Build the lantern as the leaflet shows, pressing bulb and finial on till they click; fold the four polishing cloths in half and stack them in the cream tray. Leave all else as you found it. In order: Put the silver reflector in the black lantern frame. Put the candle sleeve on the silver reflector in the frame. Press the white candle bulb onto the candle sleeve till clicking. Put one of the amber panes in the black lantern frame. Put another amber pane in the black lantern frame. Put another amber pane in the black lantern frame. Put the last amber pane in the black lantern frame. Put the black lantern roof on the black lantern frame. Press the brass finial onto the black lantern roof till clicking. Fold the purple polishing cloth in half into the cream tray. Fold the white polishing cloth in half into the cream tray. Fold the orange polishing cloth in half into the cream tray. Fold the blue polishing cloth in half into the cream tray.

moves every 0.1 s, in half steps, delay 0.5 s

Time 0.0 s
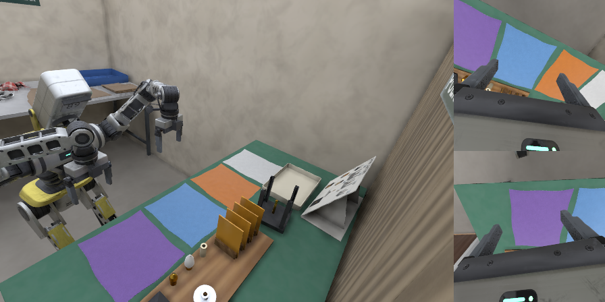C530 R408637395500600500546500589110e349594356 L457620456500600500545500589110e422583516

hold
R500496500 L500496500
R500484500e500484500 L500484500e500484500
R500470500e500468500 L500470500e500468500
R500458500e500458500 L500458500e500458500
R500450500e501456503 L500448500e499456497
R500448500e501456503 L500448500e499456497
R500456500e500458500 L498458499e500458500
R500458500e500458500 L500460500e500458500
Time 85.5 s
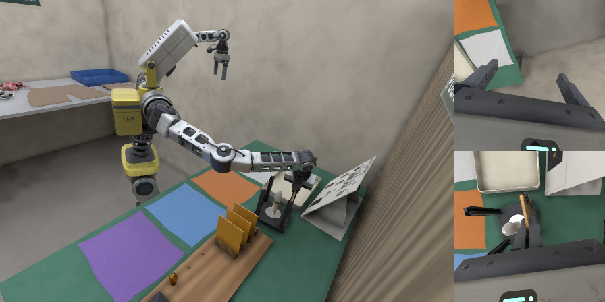C530 R595648437520591536587500451003e512603416 L500573592500600500459500591110e430536601

R500510500
R500512500
R500512500
R500510500
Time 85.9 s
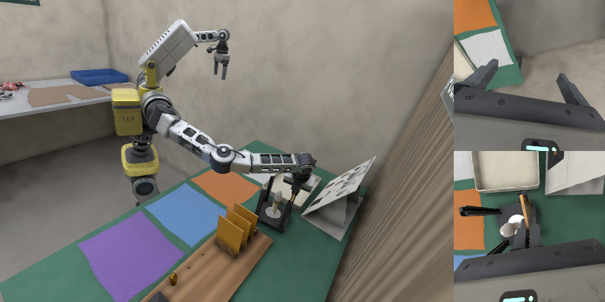C530 R595650437520591536587500451003e512604417 L500573592500600500459500591110e430536601

R500510500
R500510500
R500510500
R500510500
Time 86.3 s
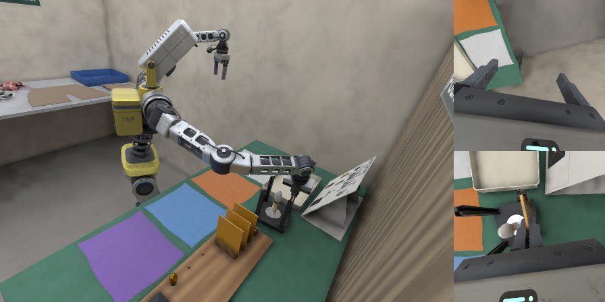C530 R595653437520591536587500452003e512605417 L500573592500600500459500591110e430536601

R500512500
R500512500
R500508500
R500504500
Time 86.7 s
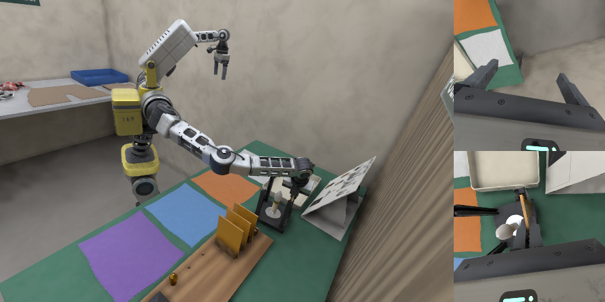C530 R595655437520591536587500451003e512606417 L500573592500600500459500591110e430536601

hold
hold
R500500500500500500519
hold
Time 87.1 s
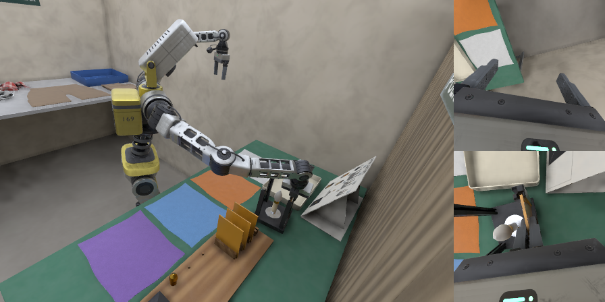C530 R595657437520591536587500451003e512607418 L500573592500600500459500591110e430536601

hold
R500498500
hold
hold
hold
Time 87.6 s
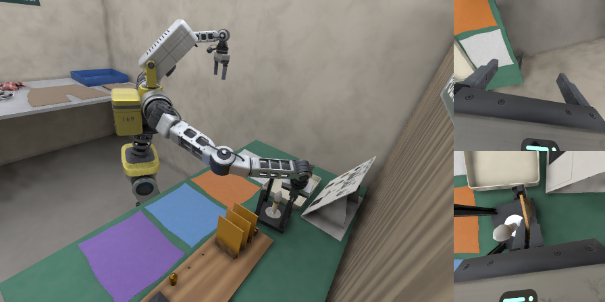C530 R595658437520591535587500451022e512607418 L500573592500600500459500591110e430536601

hold
R500488500
R500476500
R500464500
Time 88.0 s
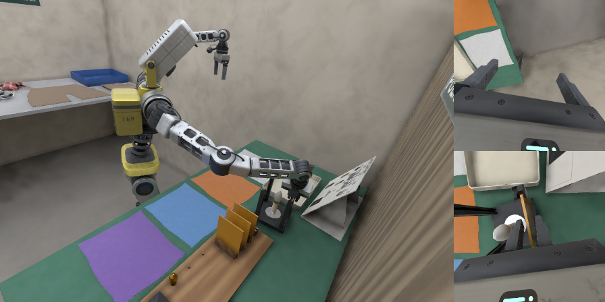C530 R595657437520591535587500451022e512607417 L500573592500600500459500591110e430536601

R498454499
R497440498500502500500
R493436496501506503500
R483456490500516504500
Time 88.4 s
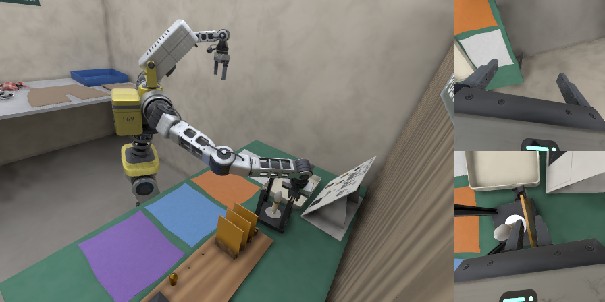C530 R595655437520591536587500452022e512606417 L500573592500600500459500591110e430536601

R472484484498528508500
R465500480499532511500
R465502480500532509500
R464502482498532508500
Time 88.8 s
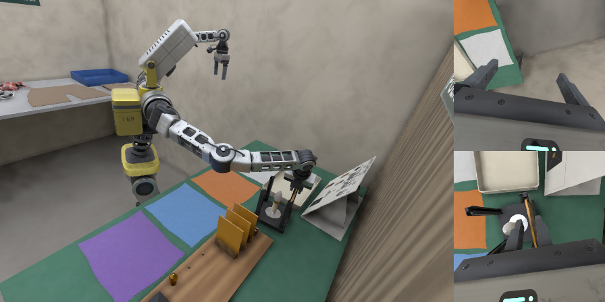C530 R594643437520591535586501450022e512601415 L500573592500600500459500591110e430536601

R464502482500532509500
R465502480499532511500
R465502480499532511500
R464502482497534510500
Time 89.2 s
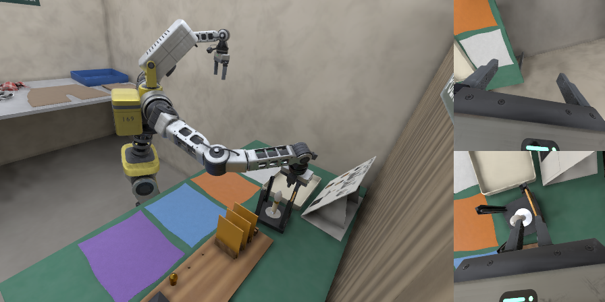C530 R588641433522593529573505432022e505600406 L500573592500600500459500591110e430536601

R464502482498534508500
R465502480500532509500
R465502480500532509500
R462502481499532511500
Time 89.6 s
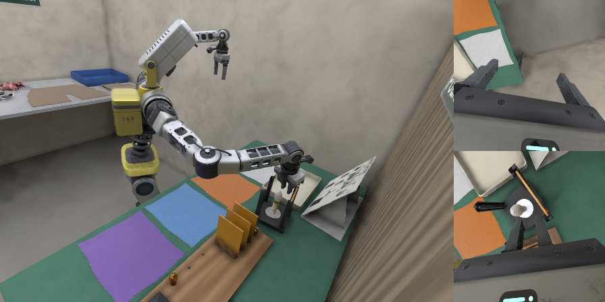C530 R580641429521595523553508416022e499598400 L500573592500600500459500591110e430536601

R462502481499532511500
R464502482499532511500
R465502480498532508500
R463502479498532508500
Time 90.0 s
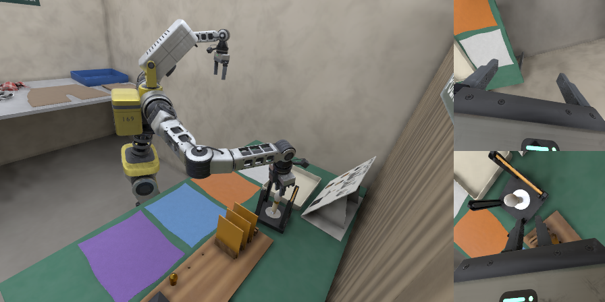C530 R572642424520597516530510405022e492595394 L500573592500600500459500591110e430536601

R462502481499532511500
R461502483499532511500
R464502482497532510500
R464500482498534508500
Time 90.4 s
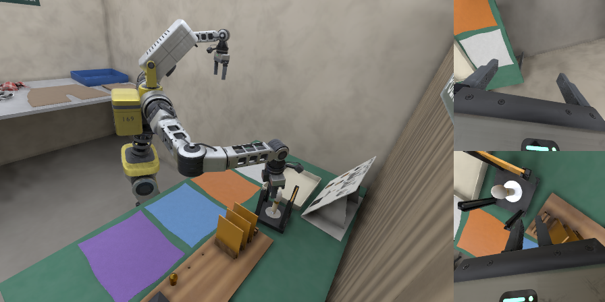C530 R564642420517598510505510401022e487591391 L500573592500600500459500591110e430536601

R464502482500534509500
R462502481499532511500
R461502483499532511500
R461500483498532508500
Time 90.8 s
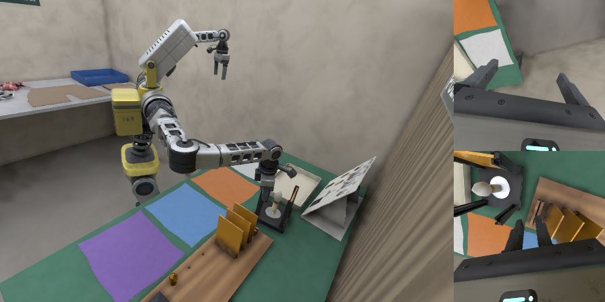C530 R556642416511599505480507402022e482587389 L500573592500600500459500591110e430536601

R463504484498530508500
R471516486498526508500
R481530489499518506500
R491534495501508503500
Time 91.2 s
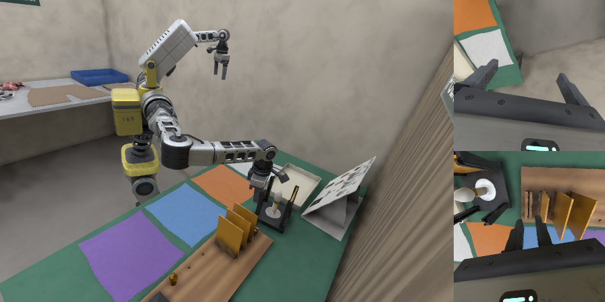C530 R548643412505600502455504411022e477583387 L500573592500600500459500591110e430536601

R497534498
R500538500500500500500
R500542500
R500542500
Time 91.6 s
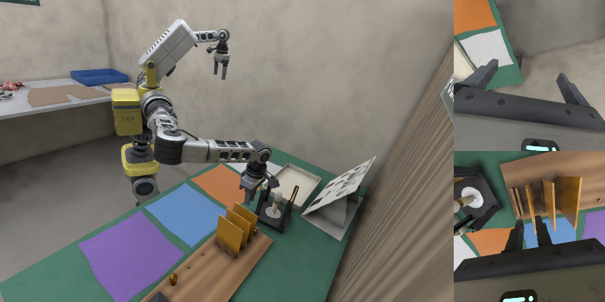C530 R541646409501600500439500421022e474580386 L500573592500600500459500591110e430536601

R500538500
R500528500
R500518500
R500508500
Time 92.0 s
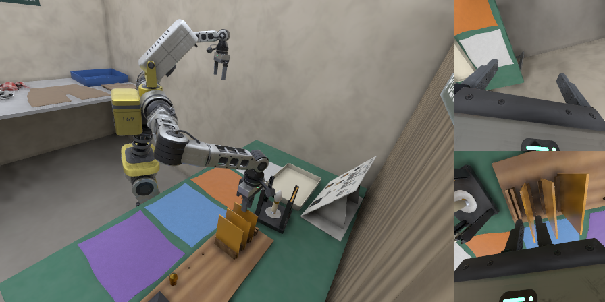C530 R541654409500600500438500421022e475581386 L500573592500600500459500591110e430536601

hold
R500500500
hold
R500500500500500500492
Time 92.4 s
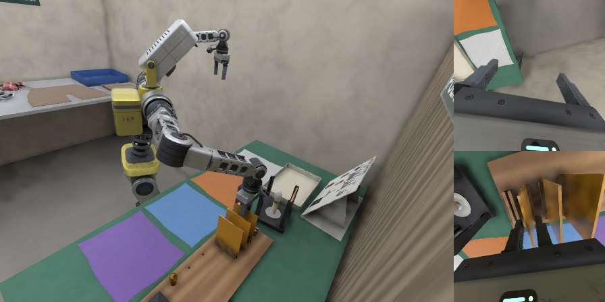C530 R541661409500600500438500421022e476582387 L500573592500600500459500591110e430536601

hold
R500500500500500500494
hold
R500500500500500500497
hold
R499500502500500500497
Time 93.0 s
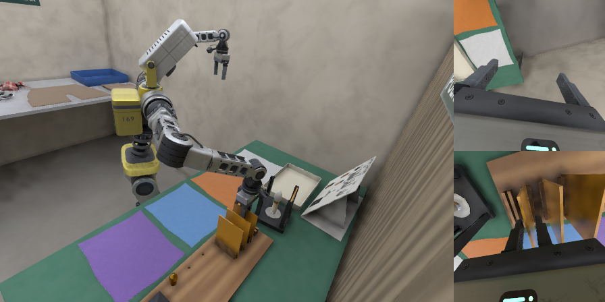C530 R541661409500600500438500421014e476582387 L500573592500600500459500591110e430536601

hold
R500500500
hold
hold
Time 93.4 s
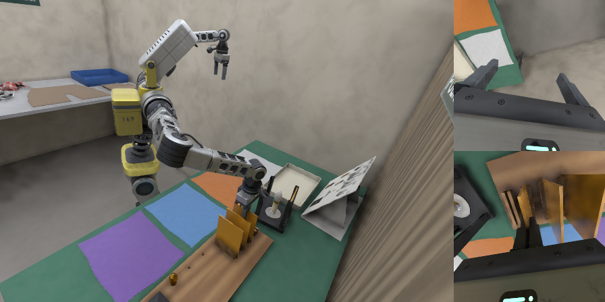C530 R541661409500600500438500421004e476582387 L500573592500600500459500591110e430536601

R500490500
R500478500
R500462500
R500450500
R500446500
R500448500e489502496
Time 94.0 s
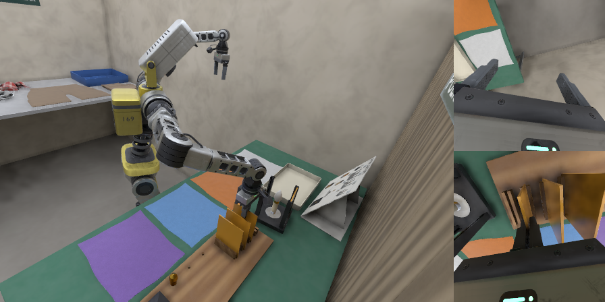C530 R541661409500600500438500421003e476582387 L500573592500600500459500591110e430536601

R500434500e490502497
R503416499
R500408500
R500408500
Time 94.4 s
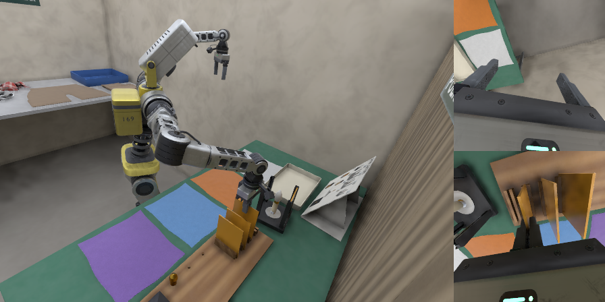C530 R541652409500600500438500421003e474580386 L500573592500600500459500591110e430536601

R500410500
R504414505
R520436518
R535462531500496500500
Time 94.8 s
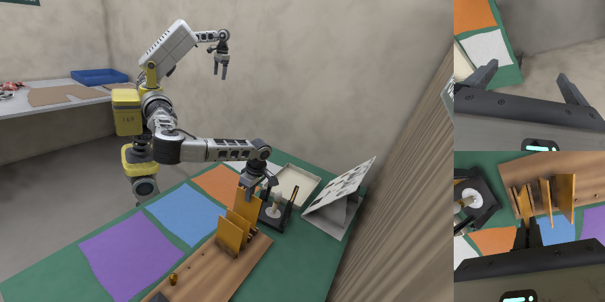C530 R541636409500600500438500421003e472580386 L500573592500600500459500591110e430536601

R533484530
R522496522
R515500518500498500500e524514514
R516500516e521502512 Le499498502
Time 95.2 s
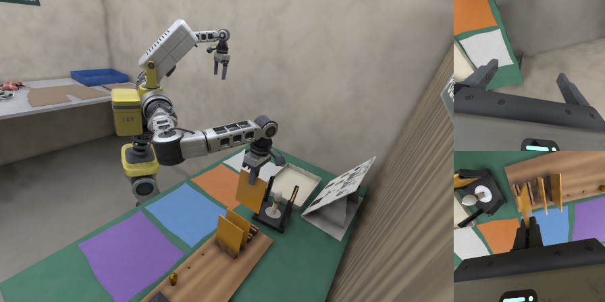C530 R541617410500600500438501421003e478583387 L500573592500600500459500591110e430536601

R516500516e519500511
R518498517500498500500e521500512
R516500516e518498513 Le499498502
R516500516500498500500e518498513
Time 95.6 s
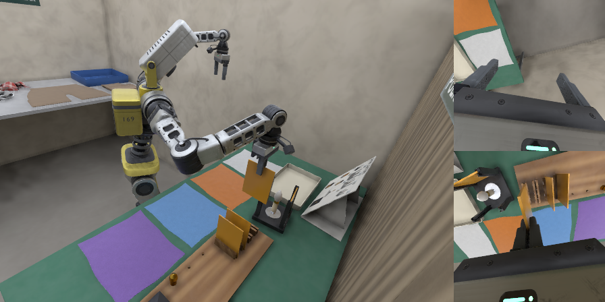C530 R547614416500600500440500420003e487590391 L500573592500600500459500591110e430535601

R532500529e533500523 Le500502500
R552502550500496500500e552498541 Le500504500
R566500563498492499500
R566500565498492499500
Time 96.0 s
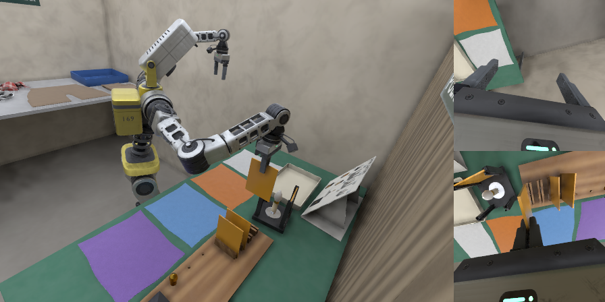C530 R551614419500600500441500419003e492589394 L500573592500600500459500591110e430535601

R565500564501494498500e556486564
R566500565501494498500e551480568
R566500565501494498500e550474574
R566502565500492500500e545476583
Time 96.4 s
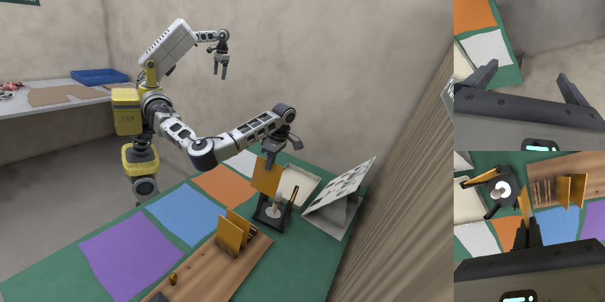C530 R560614427499600500443500418003e502589402 L500573592500600500459500591110e430536601

R562502561e538478586
R554506554501494498500
R538514535
R514524515
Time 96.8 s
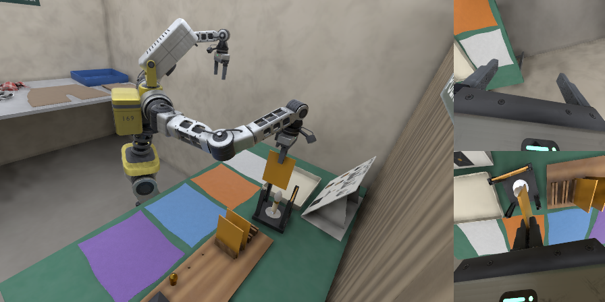C530 R574614441500600500447500415003e514585418 L500573592500600500458500591110e430536601

R503522502
R501510498500500500500
hold
hold
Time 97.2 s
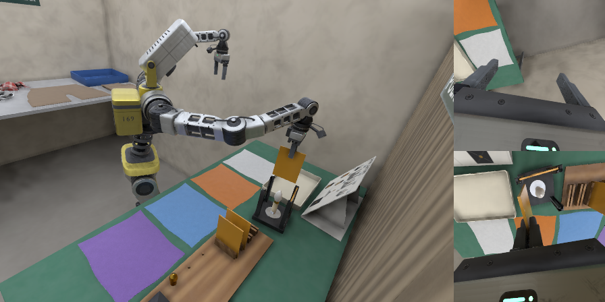C530 R587615454500600501452500413003e521582435 L500573592500600500459500591110e430536601

hold
hold
hold
R497504501
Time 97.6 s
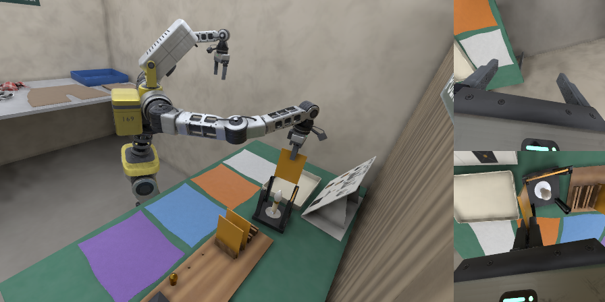C530 R588618455500600500452500413003e522583435 L500573592500600500459500591110e430536601

R497508501
R500510500
R500512500
R500512500
R500510500
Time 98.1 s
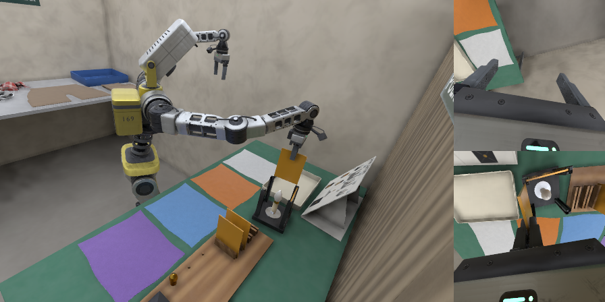C530 R588618455500600500452500412003e521583434 L500573592500600500459500591110e430536601

R500510500
R500510500
R500512500
R500512500
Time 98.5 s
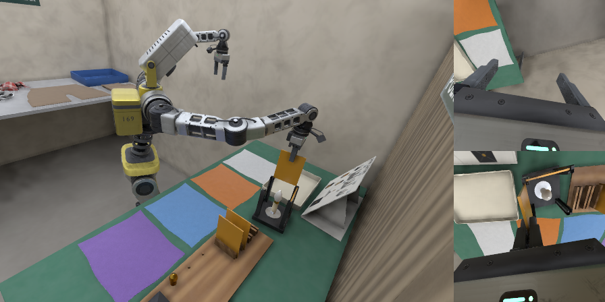C530 R588621455500600500452500412003e521585433 L500573592500600500459500591110e430536601

R500510500
R500510500
R500510500
R500510500
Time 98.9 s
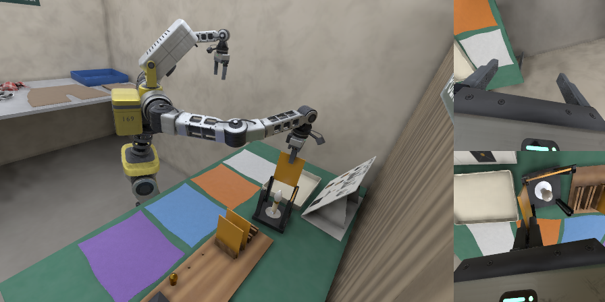C530 R588623455500600500452500413003e521586433 L500573592500600500459500591110e430536601

R500512500
R500512500
R500510500
R499510502
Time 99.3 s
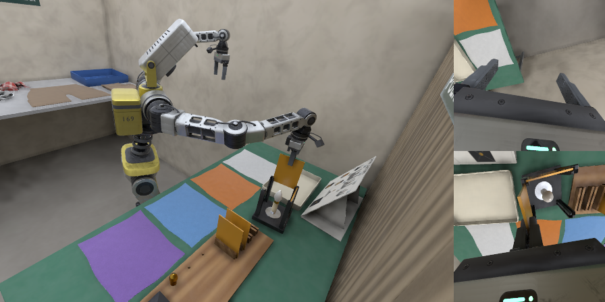C530 R588626455500600500452500412003e521587432 L500573592500600500459500591110e430536601

R497510501
R498512499
R501512498
R500510500
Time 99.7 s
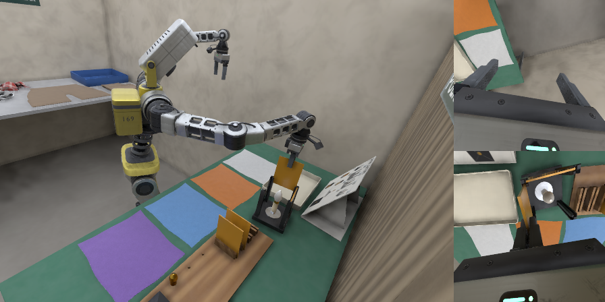C530 R588628455500600500452500412003e521588432 L500573592500600500459500591110e430536601

R500510500
R500510500
R500512500
R500512500
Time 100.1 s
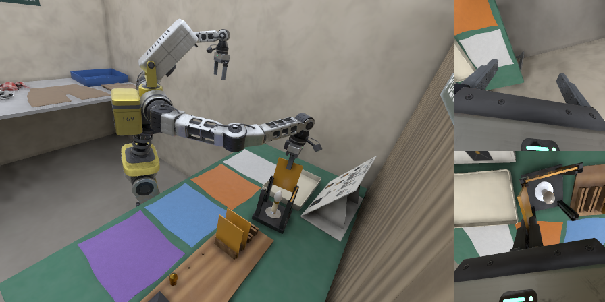C530 R588631455500600500452500413003e521589431 L500573592500600500459500591110e430536601

R500510500
R500510500
R500510500
R500510500
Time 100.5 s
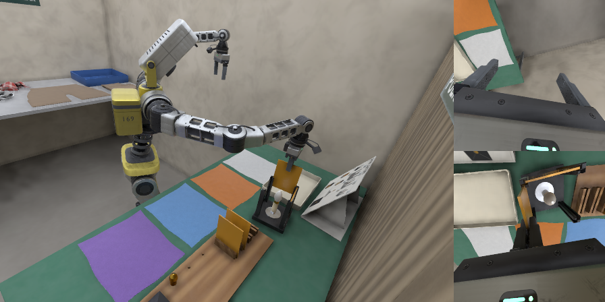C530 R588634455500600500452500412003e521590431 L500573592500600500459500591110e430536601

R500512500
R500512500
R500510500
R500510500
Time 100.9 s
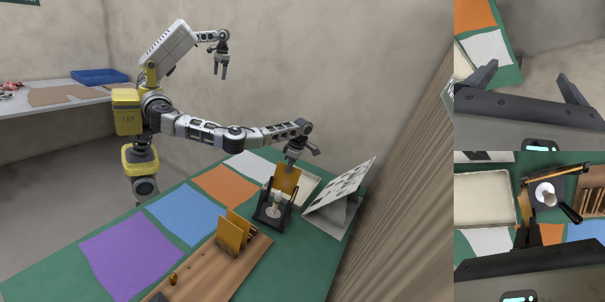C530 R588636455500600500452500413003e521592431 L500573592500600500459500591110e430536601

R500512500
R499512502
R499510502
R500510500
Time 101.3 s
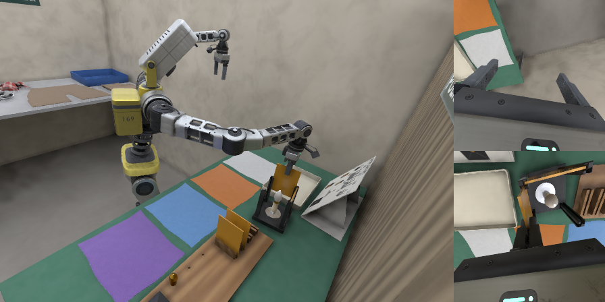C530 R588639455500600500452500413003e521593430 L500573592500600500459500591110e430536601

R501510498
R500512500
R499512502
R500510500
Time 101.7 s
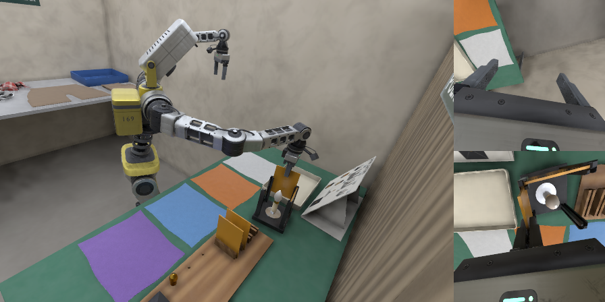C530 R588641455500600500452500412003e520594430 L500573592500600500459500591110e430536601

R500510500
R500510500
R500510500
R500512500
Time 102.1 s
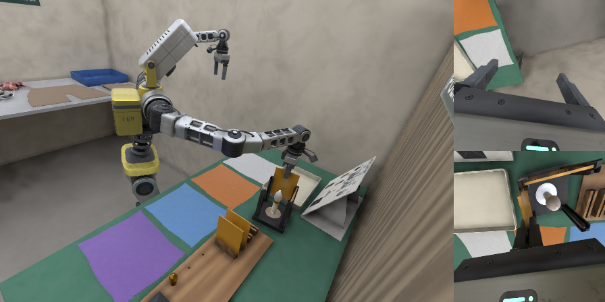C530 R588644455500600500452500412003e520595430 L500573592500600500459500591110e430536601

R500512500
R500510500
R500510500
R500510500
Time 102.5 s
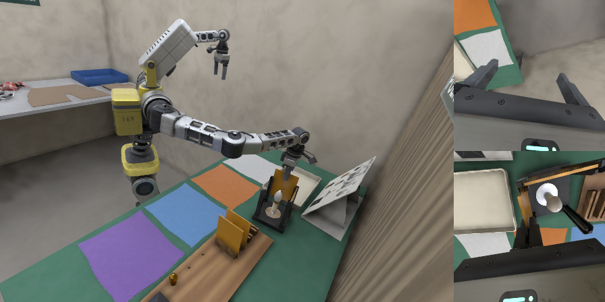C530 R588646455500600500452500412003e520596430 L500573592500600500459500591110e430536601

R500512500
R500512500
R500510500
R500510500
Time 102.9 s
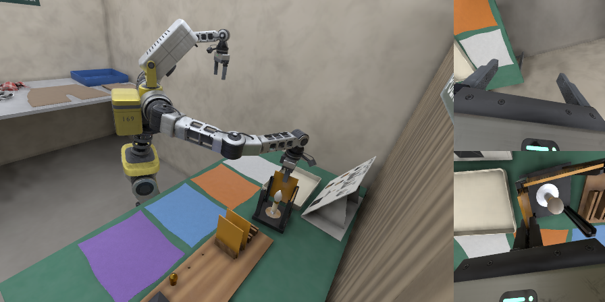C530 R588649455500600500452500413003e520597430 L500573592500600500459500591110e430536601

R500510500
R500510500
R500512500
R500512500
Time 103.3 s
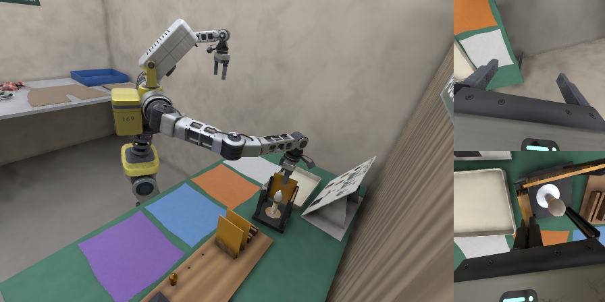C530 R588651455500600500452500412003e520598430 L500573592500600500459500591110e430536601

R500510500
R500510500
R500510500
R500510500
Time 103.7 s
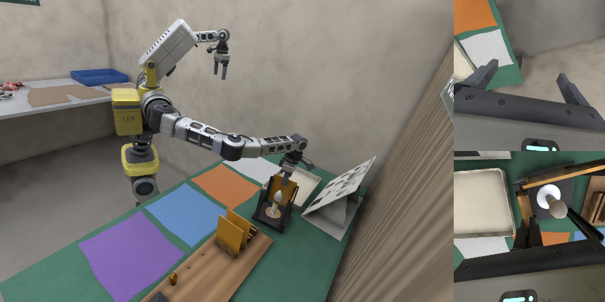C530 R588654455500600500452500412003e520599430 L500573592500600500459500591110e430536601

R500512500
hold
R500504500
hold
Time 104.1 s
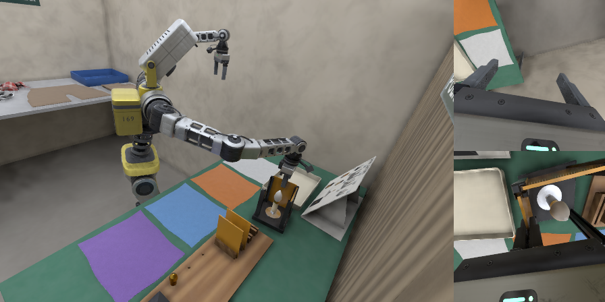C530 R588656455500600500452500412003e520600430 L500573592500600500459500591110e430536601

hold
R500500500500500500519
hold
R498498499
hold
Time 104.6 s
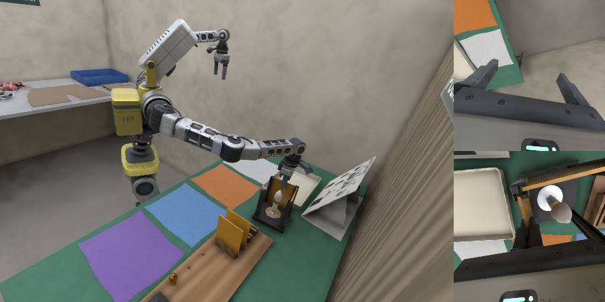C530 R588658455500600500452500412003e520601431 L500573592500600500459500591110e430536601

hold
R502500501
hold
hold
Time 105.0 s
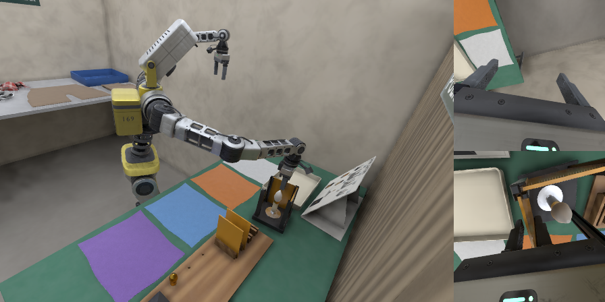C530 R588658455500600500452500412022e520601430 L500573592500600500459500591110e430536601

hold
R500488500
R500476500
R500464500
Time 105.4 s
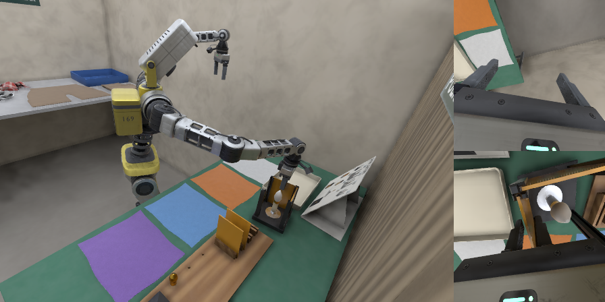C530 R588657455500600500452500412022e520600431 L500573592500600500459500591110e430536601

R498454499
R492442493
R484438484
R465460464500504500500
R448486445500506500500
